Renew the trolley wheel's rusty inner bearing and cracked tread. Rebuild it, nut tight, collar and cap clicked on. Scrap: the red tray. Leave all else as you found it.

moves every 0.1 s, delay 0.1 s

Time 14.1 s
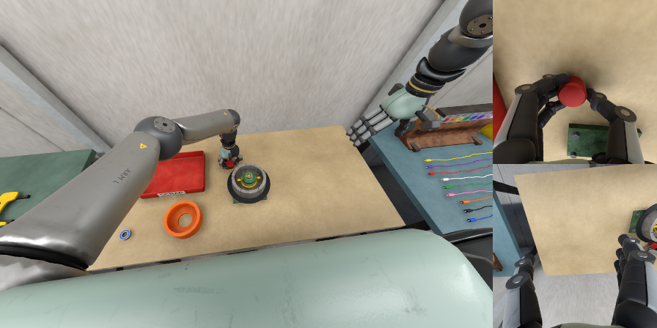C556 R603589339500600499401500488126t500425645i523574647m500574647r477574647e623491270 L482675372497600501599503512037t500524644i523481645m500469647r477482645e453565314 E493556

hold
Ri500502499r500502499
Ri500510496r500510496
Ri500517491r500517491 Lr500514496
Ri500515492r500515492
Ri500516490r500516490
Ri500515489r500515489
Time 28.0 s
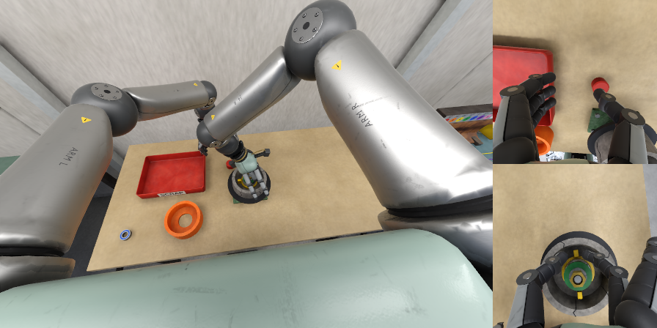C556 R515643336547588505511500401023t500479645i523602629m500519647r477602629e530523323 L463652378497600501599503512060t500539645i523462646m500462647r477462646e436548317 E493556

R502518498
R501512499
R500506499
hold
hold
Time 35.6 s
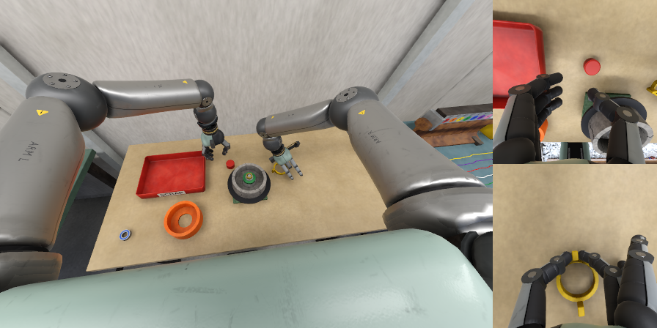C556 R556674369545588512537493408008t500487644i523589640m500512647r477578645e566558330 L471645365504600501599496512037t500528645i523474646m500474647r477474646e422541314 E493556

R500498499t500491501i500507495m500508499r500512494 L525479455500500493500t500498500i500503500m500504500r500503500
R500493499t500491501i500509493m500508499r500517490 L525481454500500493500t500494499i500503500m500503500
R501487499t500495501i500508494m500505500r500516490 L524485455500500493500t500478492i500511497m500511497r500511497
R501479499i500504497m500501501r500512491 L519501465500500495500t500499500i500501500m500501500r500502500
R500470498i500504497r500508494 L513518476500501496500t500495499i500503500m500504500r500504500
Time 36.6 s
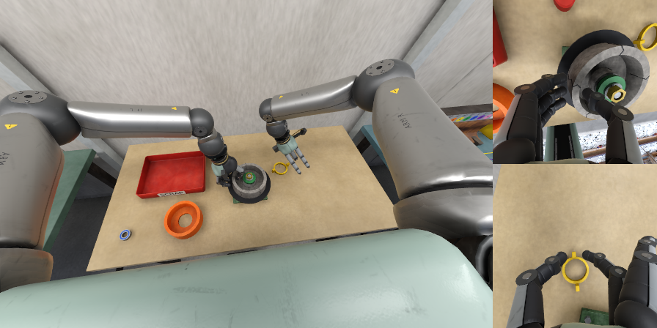C556 R559652369545588512538494408023t500479645i523597634m500519647r477602630e575543330 L488648334521598502597479512025t500522645i523479647m500479647r477479647e410548310 E493556

R547500505r500502498
R544505504i500504497e524499493
R536504504i500504496
R524502502
R514501500i500503497
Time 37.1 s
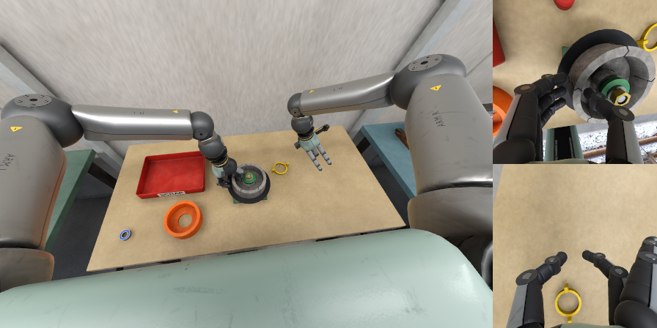C556 R582652372545588512538493408023t500479645i523600632m500519647r477601631e590541325 L488650335520598503597479511027t500523645i523479647m500479647r477479647e409549310 E493556

R506499499
R501499499
hold
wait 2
Ri500504496 L500500498t500496500i500504500m500504500r500504500
Lt500495500i500505500m500506500r500505500
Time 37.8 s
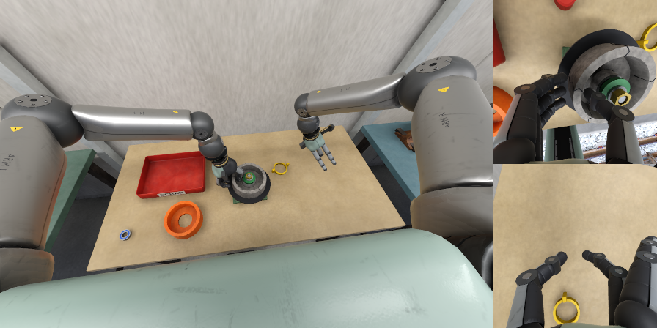C556 R586652372545588512538493408023t500479645i523599632m500519647r477601631e593541324 L488650335520598503597479511027t500523645i523479647m500479647r477479647e409549310 E493556

Lt500495500i500505500m500506500r500505500
Lt500495500i500505500m500506500r500505500
Lt500495500i500505500m500506500r500505500
Lt500495500i500505500m500506500r500505500
Lt500495500i500506500m500501500r500505500
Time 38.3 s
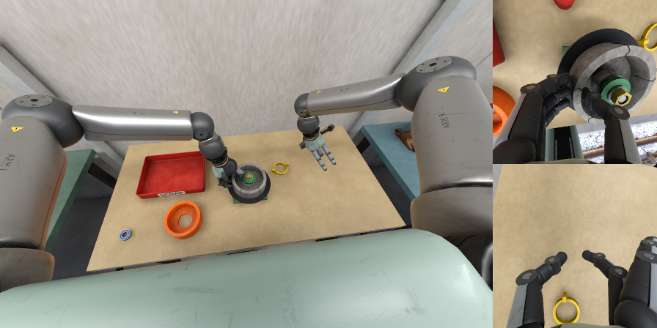C556 R586652372545588512538493408023t500479645i523600632m500519647r477601631e593541324 L488650334520598503597479511011t500516645i523487647m500487648r477487647e409549310 E493556

Lt500500499i500506500m500501499r500505500
Li500506500r500505500
Lt500500499i500501499r500505500
Lt500492497i500504498m500505498r500503498
Lt500477489i500511495m500512495r500509495
R500498499 Lt500465479i500518491m500519491r500516491
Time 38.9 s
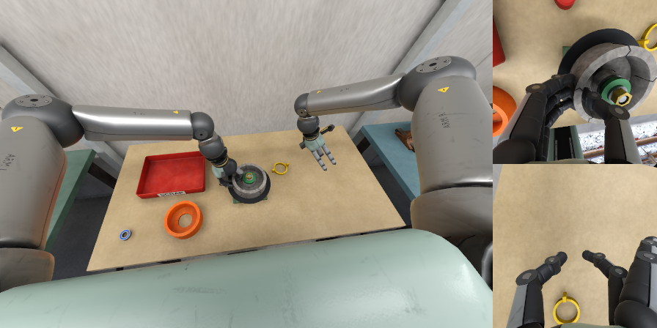C556 R586652372545588512538493408023t500479645i523600632m500519647r477601631e593541324 L488650334520598503597479512011t500516645i523492647m500487647r477493647e409549310 E493556

Lt500463476i500521489m500521490r500519490
hold
Lt500465476
hold
L499498499
L499494499
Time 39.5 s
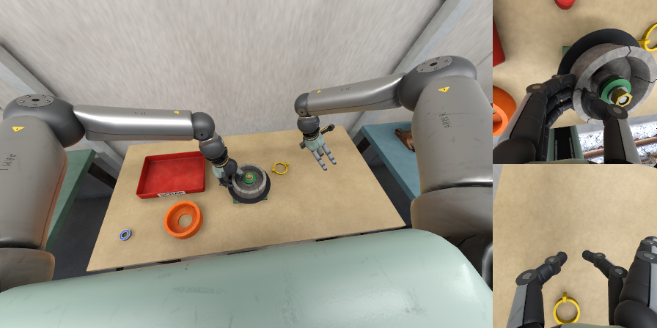C556 R586652372545588512538493408023t500479645i523600632m500519647r477601631e593541324 L488650334520598503597480512007t500513644i523493646m500488646r477493646e410549310 E493556

L499488499
L499478498
L499469498
L498463498
L496461499
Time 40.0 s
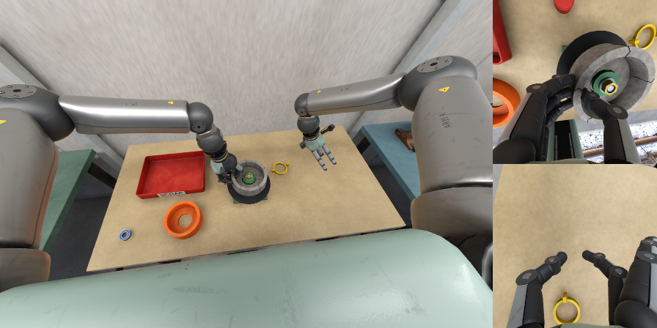C556 R586652372545588512538493408023t500479645i523600632m500519647r477601631e593541324 L488640334520598503597480512007t500513644i523493646m500488646r477493646e409544310 E493556

L484466503
L470477508
L458492511
L452505512
L450511512e473504482
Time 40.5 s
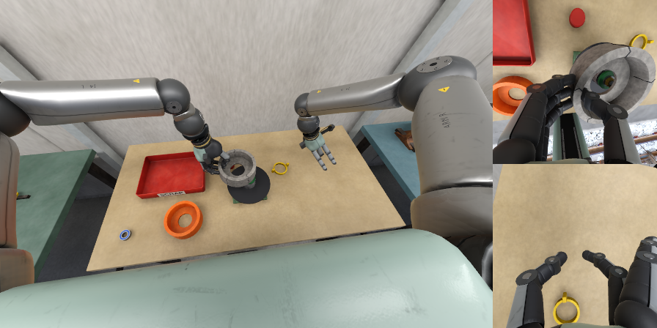C556 R586652372545588512538493408023t500479645i523600632m500519647r477601631e593541324 L474629339520598503597480512007t500513644i523493646m500488646r477493646e399536304 E493556

L452512512e476503483
L452511513
L452512512
L452511512
L450512513500499499500
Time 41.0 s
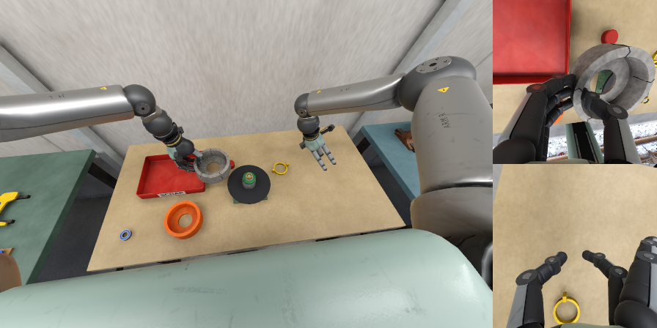C556 R586653372545588512538493408023t500479645i523600632m500519647r477601631e593541324 L447637346520598502597480511007t500513644i523493646m500488646r477493646e386539295 E493556

L452511513
L452512513501500499500
L452512513
L454513512
L460515510
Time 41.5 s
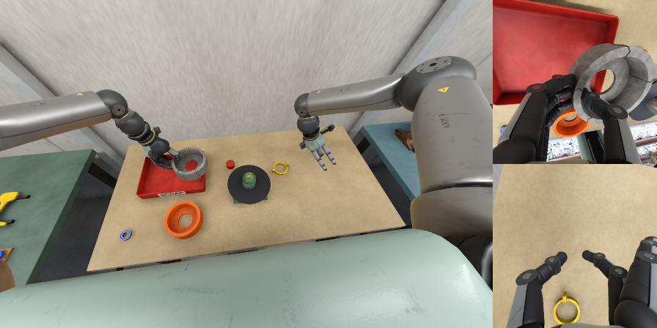C556 R586652372545588512538493408023t500479645i523600632m500519647r477601631e593541324 L418646355520598502597480512007t500513644i523493646m500488646r477493646e379543289 E493556

L468517508
L480515504
L493510502
L499504499
hold
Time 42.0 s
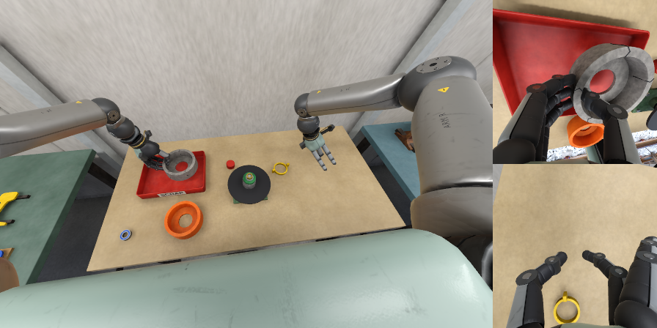C556 R586652372545588512538493408023t500479645i523600632m500519647r477601631e593541324 L408653357520598502597480512007t500513644i523493646m500488646r477493646e380547290 E493556

hold
hold
L500498499
L500498499500500498500
hold
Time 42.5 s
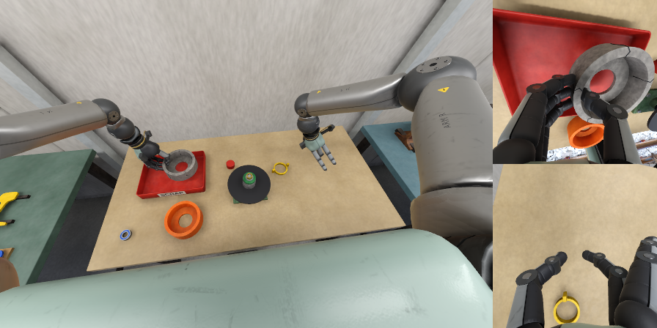C556 R586652372545588512538493408023t500479645i523600632m500519647r477601631e593541324 L408653357520598503597480512007t500513644i523493646m500488646r477493646e380547290 E493556

hold
hold
hold
L502497499
hold
L502497499
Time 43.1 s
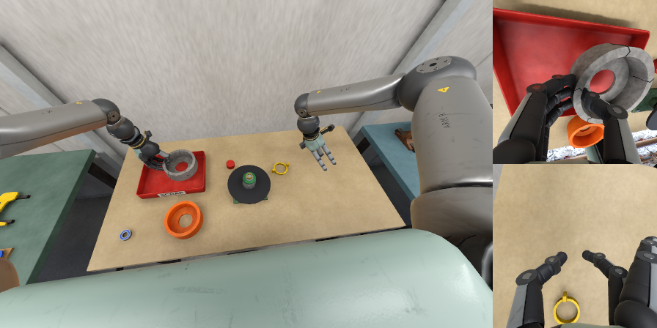C556 R586652372545588512538493408023t500479645i523600632m500519647r477601631e593541324 L408653357521598502597479512007t500513644i523493646m500488646r477493646e380547290 E493556

hold
hold
hold
L500504499
L500512500
L500521499
